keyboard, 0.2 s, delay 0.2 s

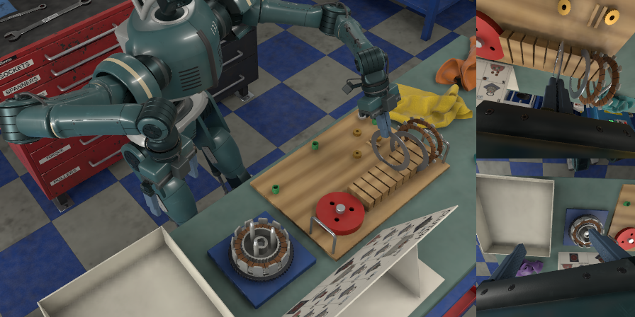R -182 845 673, 0 100 0, 59 0 81, 110. L 338 1013 980, 27 91 -33, 77 0 63, 1. Base. Camera 2032, -4 74 67, 100 6 0

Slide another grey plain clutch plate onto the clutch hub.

L> a26 r24 s8 k3 j5 x1
